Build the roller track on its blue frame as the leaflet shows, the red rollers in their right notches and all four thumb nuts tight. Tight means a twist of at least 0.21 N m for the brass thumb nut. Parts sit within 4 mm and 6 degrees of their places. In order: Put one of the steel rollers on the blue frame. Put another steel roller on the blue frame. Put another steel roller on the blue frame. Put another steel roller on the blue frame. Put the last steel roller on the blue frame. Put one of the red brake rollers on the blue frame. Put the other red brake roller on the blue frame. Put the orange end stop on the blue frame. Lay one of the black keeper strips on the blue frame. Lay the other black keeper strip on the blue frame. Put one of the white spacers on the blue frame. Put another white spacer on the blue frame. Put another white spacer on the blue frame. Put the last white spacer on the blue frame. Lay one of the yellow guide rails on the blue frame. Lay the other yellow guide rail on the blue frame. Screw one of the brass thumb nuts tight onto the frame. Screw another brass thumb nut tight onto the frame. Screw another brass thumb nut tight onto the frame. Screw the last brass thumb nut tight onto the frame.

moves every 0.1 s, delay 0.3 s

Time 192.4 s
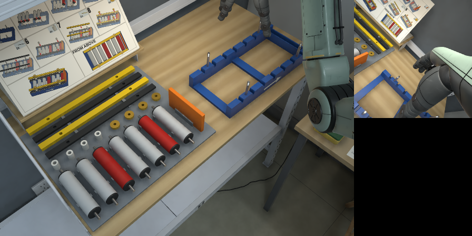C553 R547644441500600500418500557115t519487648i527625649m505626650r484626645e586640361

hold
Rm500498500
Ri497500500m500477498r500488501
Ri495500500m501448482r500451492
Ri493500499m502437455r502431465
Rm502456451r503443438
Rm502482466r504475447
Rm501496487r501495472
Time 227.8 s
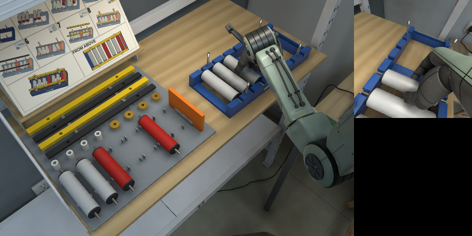C553 R555697449468593517574514566017t521532648i520582650m508554576r486552568e582652336

Rt499500500i500499500
R500500500t500499500i500501500
hold
R500499500t500499500i500501500
R500497500t500498500
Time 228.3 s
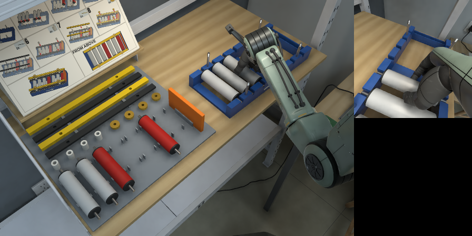C553 R555697449468593517574514566019t521531648i520583650m508554576r486552568e582652336

R499489500
R498479499t500498500
R492474493m500500501r500500501
R483474485501500499500t499498500m500499506r500498505
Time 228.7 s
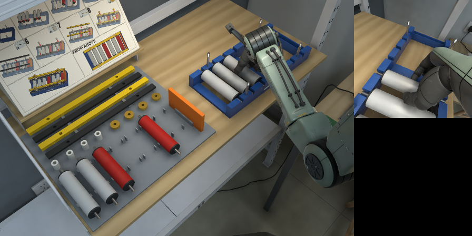C553 R555696449468593517574514566020t522530648i520585650m508554576r486552568e582652336

R473482475m500498509r500499506
R465490468501499499500t498499500m500498509r500499506
R461495465501499499500r500499506
R461496464500500499500r500498505
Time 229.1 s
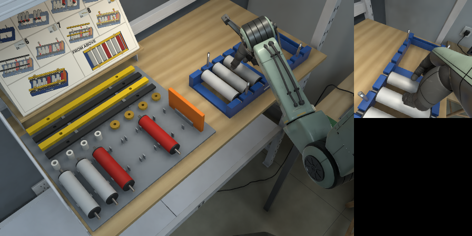C553 R550685445469593518574512566022t521528648i520585650m508553580r486551571e582652336

R461496465500500499500m500500503r500498504
R461496465500499499500r500499502
R460496465500499499500m500501502
R460496465501499499500
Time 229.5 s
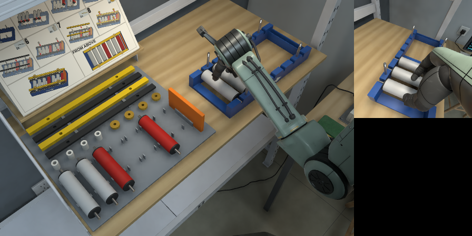C553 R533683429471593520574509566022t520527648i520585650m508551587r486549578e582653331

R460497465
R461498464500500499500
R461500464500499499500
R460501465500499499500
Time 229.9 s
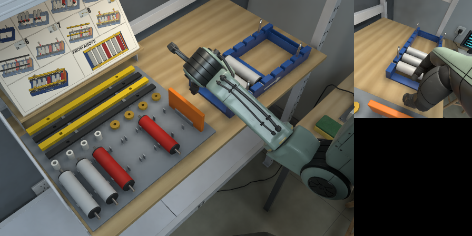C553 R516681414472594522574506567022t520527648i520585650m508552589r487548579e579653331

R460502465
R460503465500499499500
R461505465
R461508465500499499500
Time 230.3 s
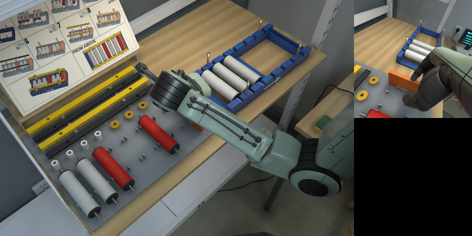C553 R499680398474594523574504567022t520527648i520585650m508552589r487548579e572652331

R461509464500500499500
R461508465500500499500
R461508465500499499500
R461509465500499499500
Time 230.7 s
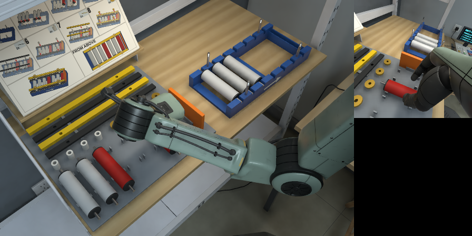C553 R482683383476594525574501567022t520527648i520585650m508552589r487548579e560649331

R462508465500499499500
R462507465500499499500
R464507467
R467507471500500500500
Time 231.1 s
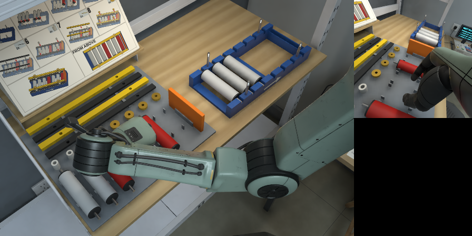C553 R465687367478594526574498567022t520527648i520585650m508552589r487548579e545644327

R474506476500500500500
R480503481500499500500
R490501490
R497500497
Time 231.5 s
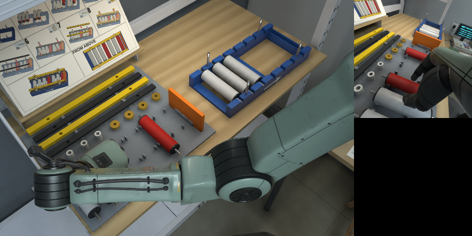C553 R450690353479594528574496567022t520527648i520585650m508552589r487548579e529635321

hold
hold
hold
hold
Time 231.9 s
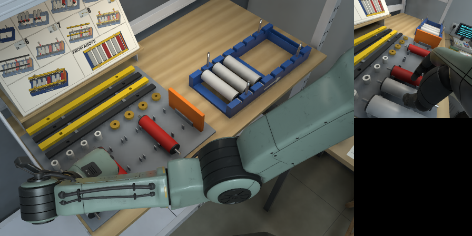C553 R446691350479594528573496568022t520527648i520585650m508552589r487548579e523631319

R500500501
hold
hold
hold
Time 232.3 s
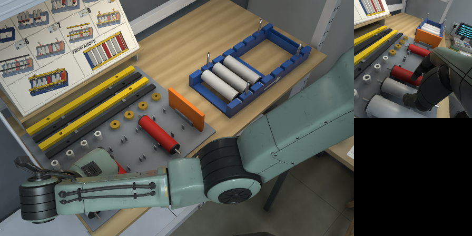C553 R446691350479594527573496568022t520527648i520585650m508552589r487548579e523631319

R500507500
R500515500
R500520500
R500521501
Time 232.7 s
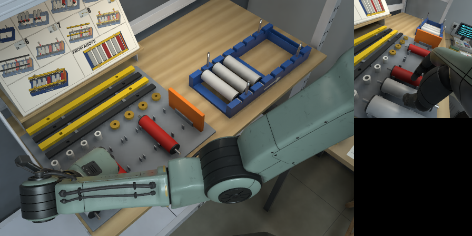C553 R446691350479594527573496568022t520527648i520585650m508552589r487548579e523631319

R500518501
R500514500i500501500
R501511500t499496501i499503500
R501511500t499494501
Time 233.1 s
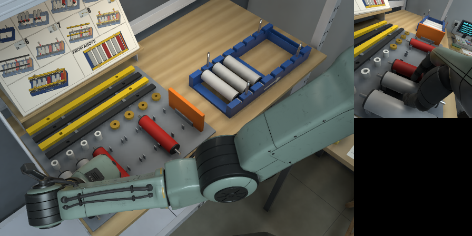C553 R446700350479594528573496568019t520529648i520583650m508552589r487548579e521629319

Rt498494501
Rt497493501i498504500
Rt498498501i499500500
Rt499507499i500493499m500500498r500500498
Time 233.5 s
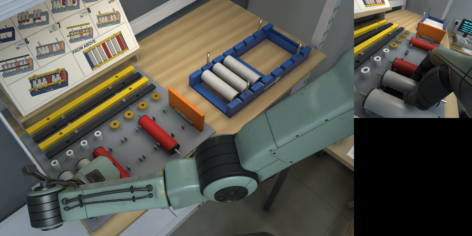C553 R446700350478594528573497568017t521531648i521583650m508552589r487548579e521629319

Rt500514497i502486497m500500496r500500496
Rt500517496i502483496
R501508501m500500496r500500496
R501498501m500500496r500500497
R502486501m500500496r500500497
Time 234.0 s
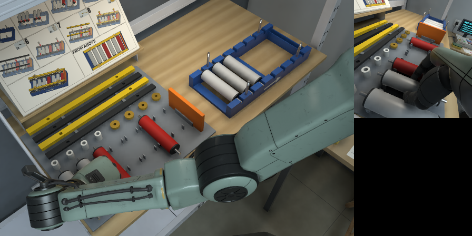C553 R446700350479594528573496568016t521532648i520583650m508552587r487548577e520629318

R504469504m500500496r500501497
R509460508t502519495i503483496m500500496r500501497
R520468517
R531482526m500501497r500501497
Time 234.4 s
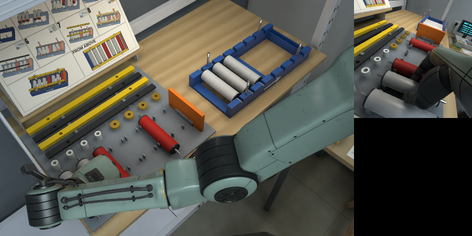C553 R446698350479594527573496568016t520532648i520581649m508552582r487548573e522630319

R536490533
R538493537
R541493538m500501499r500502499
R542492536501501500500
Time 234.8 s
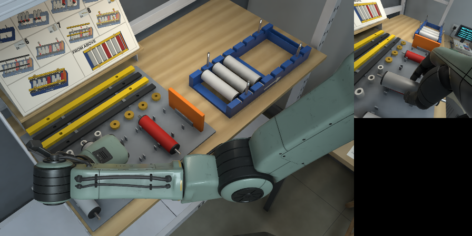C553 R454685357479594527573497568015t519533648i521581650m508553578r486550569e532637322

R542490535
R541491536
R540492536
R540492536502501499500
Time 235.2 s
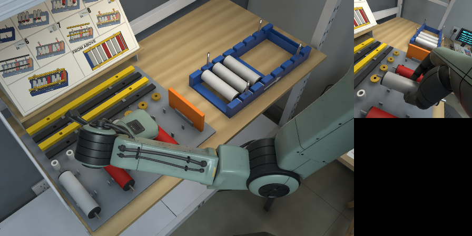C553 R471682374479594526573498568016t519533648i521581650m508554576r486552567e548646328

R541492537
R541493536t504518495i502483495
R540493536501501500500
R540492537
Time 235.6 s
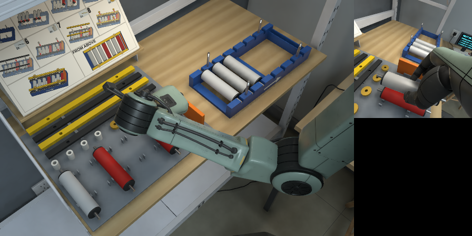C553 R489678390479594527573497568016t519533648i521581650m508554576r486552567e562650331

R540492537
R540493536
R540493536
R541493537
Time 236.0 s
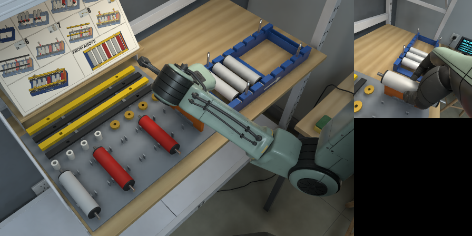C553 R507675406479594527574497567016t521533648i520581650m508554576r486552567e573652332

R540494537
R541497537
R541499537
R541499538
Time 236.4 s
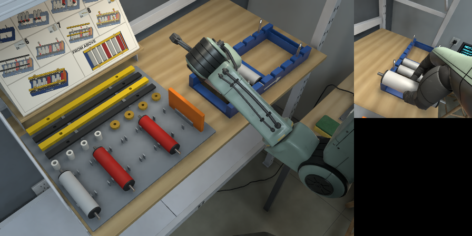C553 R525672422479594527574497567016t521533648i520581650m508554576r486552567e579653332

R540502537501501500500
R539507537
R538514536
R537520535502501499500
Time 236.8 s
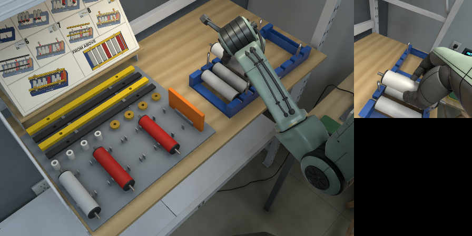C553 R543671439479594527574497568016t521533648i520581650m508554576r486552567e581652334

R535523532
R532522530501501500500
R527519525
R520516519
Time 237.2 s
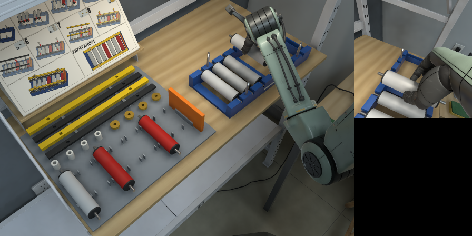C553 R561677454479594527574497567016t522533648i520581650m508554576r486552567e581652338

R511510511t501519495
R503504504
hold
R499499500
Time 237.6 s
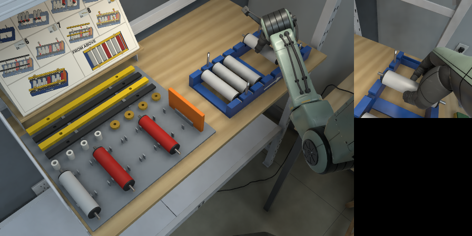C553 R573686465479594528575497567016t522533648i520581650m508554576r486552567e583651343

hold
R500504501501499500500
R501511502501497501500
R501515501501497501500
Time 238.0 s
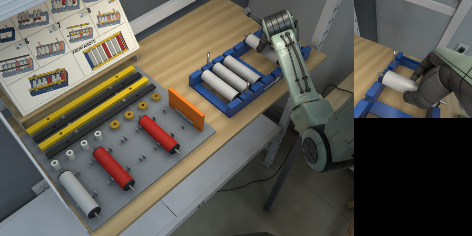C553 R574687466479594528575496566016t521533648i520581650m508554576r486552567e583651344

R501515500
R500514500
R500512500
R500508500
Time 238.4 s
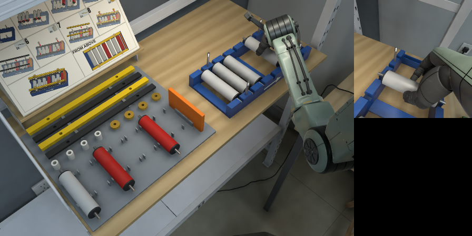C553 R574692467478593528573496569016t521533648i520581650m508554576r486552567e583651343

hold
hold
Rt500513497i501490498
Rt500503500i500498500
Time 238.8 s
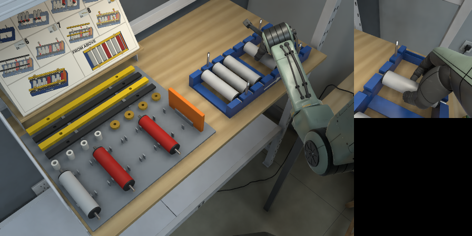C553 R574696467478593529572496569016t521532649i520581649m508554576r486552567e583652342

R501501501t500499500i500501500
hold
R500500501i500501500
R500497500t500500499i500501500
R500488500i500502500
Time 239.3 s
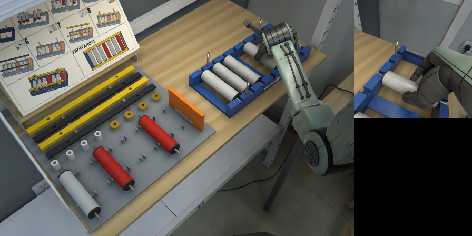C553 R574696467478593529572496569019t521530649i520581650m508554576r486552567e583652342

R499479498i500501500
R491474492t500498500m500499504r500498503
R481475483t499498500i500501500m500498508r500497507
R471483474m500498509r500497508
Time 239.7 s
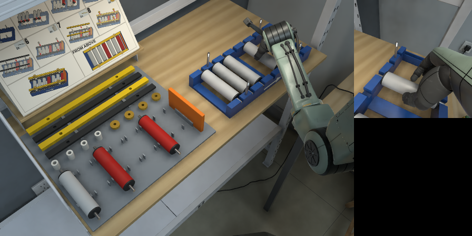C553 R574694467478593529573496569020t521529648i520583649m508554576r486552567e583652342

R463493467t498499500m500500507r500499507
R460498464499500500500m500500503r500500505
R460499463m500500503
R460498464r500500502
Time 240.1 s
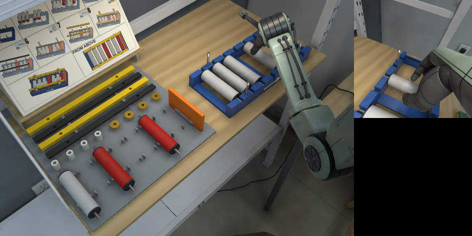C553 R566684460478593529573496569021t521528648i520584650m508552583r487549574e583652339

R460498464498499501500m499500503
R460498464
R460498464
R459498464i499500500
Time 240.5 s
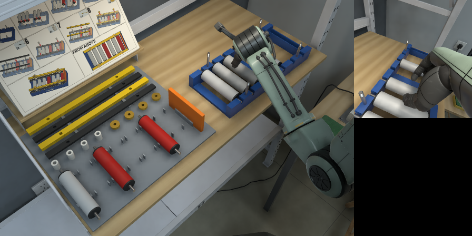C553 R549683444478593529573495568022t519527648i520585650m508552588r487549579e583653331

R459498464
R460499464
R460499464498500501500
R460500464
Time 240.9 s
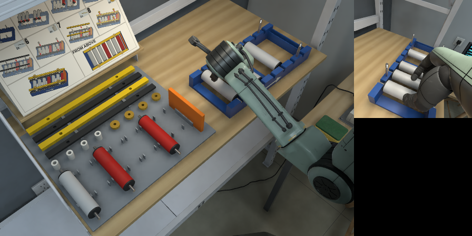C553 R532681428478593529573496569022t519527648i520585650m508552590r487549579e583653329

R460501464
R459501463
R459501463
R460502464
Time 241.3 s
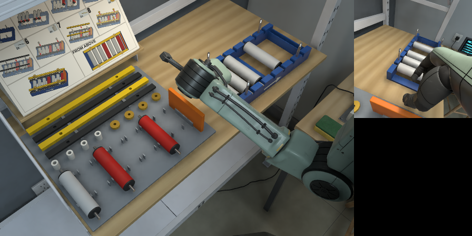C553 R514681412477593528573497568022t519527648i520585650m508552590r487549579e579653330

R460503464
R460505464498500500500
R460506464
R460507464
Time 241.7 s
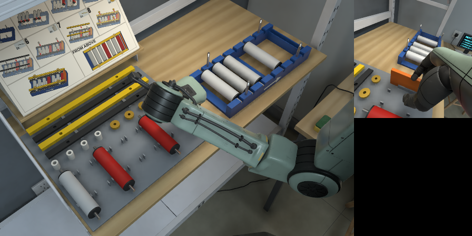C553 R497681396477593528573497568022t519527648i520585650m508552590r487549579e569651331

R460507464
R461506464
R460506464498500501500
R460507464
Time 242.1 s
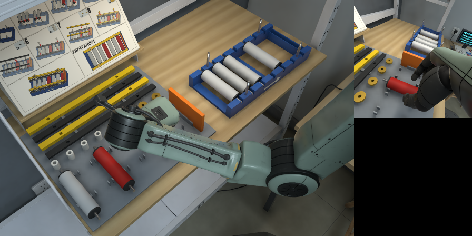C553 R479684381478593528573497568022t519527648i520585650m508552590r487549579e556648329

R461507464
R461506464
R461506465
R465505468
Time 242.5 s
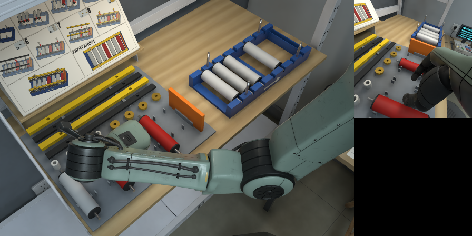C553 R462687365478594527574498568022t519527648i520585650m508552590r487549579e540642325

R469504471
R473504476498499501500
R478503481
R487502489
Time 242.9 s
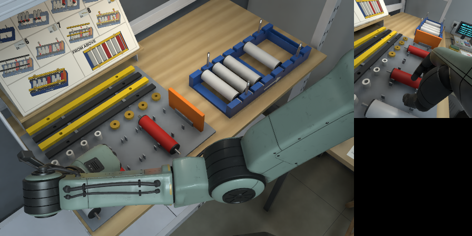C553 R445689349478594527574498568022t519527648i520585650m508552590r487549579e523631319

R496500496499500500500
hold
hold
R500500500
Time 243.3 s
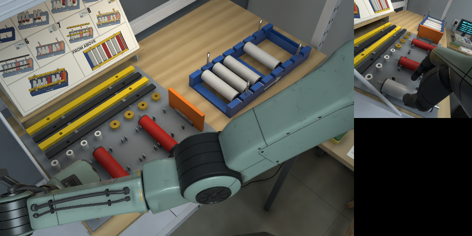C553 R436691341477594526573499568022t519527648i520585650m508552590r487549579e512620314

hold
R500502500
R500507500
R500513500
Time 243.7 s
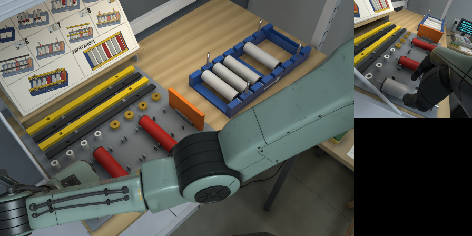C553 R436691341477594525573500568022t519527648i520585650m508552590r487549579e512620314

R500516500
R500516499500499501500
R500514499
R500509500
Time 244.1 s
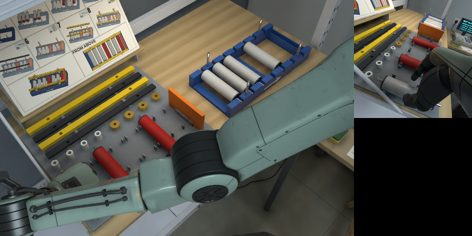C553 R436694341477594525573500568022t519527648i520585650m508552590r487549579e511619314

R500504500
hold
hold
hold
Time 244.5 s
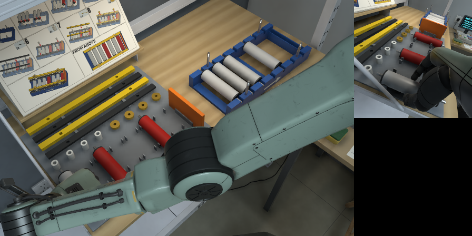C553 R435700341476594525573500569022t519527648i520585650m508552590r487549579e508616313

hold
hold
R501499500
hold
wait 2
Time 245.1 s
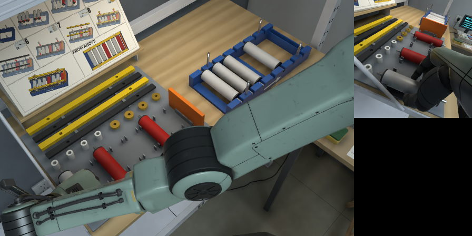C553 R436701340476594525573500569022t519527648i520585650m508552590r487549579e508615313

Rt500503500i500497500
Rt500504500
Ri500496500
Rt500498500i500496500
Rt500504499i500495499m500501499
Rt501512498i502489498m500500497r500500497
Rt502520496i503483496m501500496
R500499500m500500496r500500496
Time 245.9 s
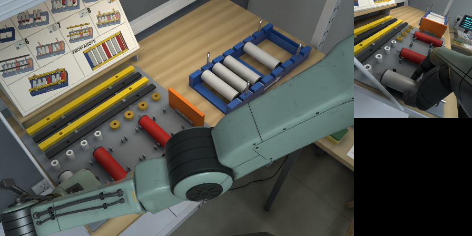C553 R436700340476594525573500569020t519529648i520583650m508552590r487549579e509616313

R500492501500499500500t501519495i502482495m500500496r500500497
R500482501500498500500i502481495m500500496r500500497
R502474501500497500500m500500496r500500497
R505470503t502518495m500500496r500501497
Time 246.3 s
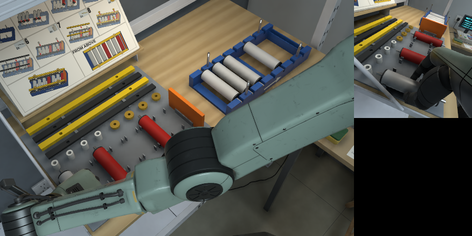C553 R436700340476594525573500569017t520531648i521582650m508552585r487549576e509616314

R507470505500498500500
R512476512500498500500m500500497r500501497
R521487520500498501500
R528493526500498501500m500501498r500501497
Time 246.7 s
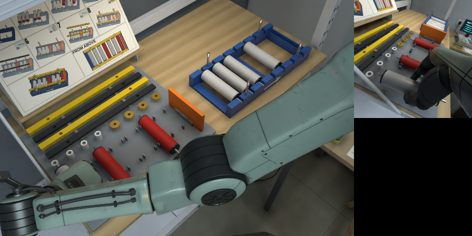C553 R437690341475594524570500571017t519532648i520582650m508552580r487549572e516624315

R534494530500498500500
R538494533500497500500
R540495535
R540495537
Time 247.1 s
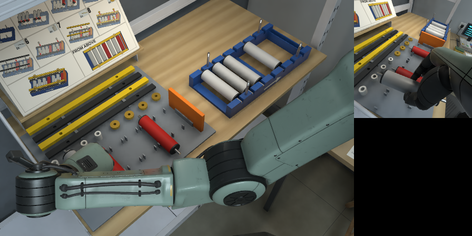C553 R445683349474594522568502574017t519531648i520582650m508553577r487550569e528634319

R540494537500501501500
R541494537
R541494537
R541494537
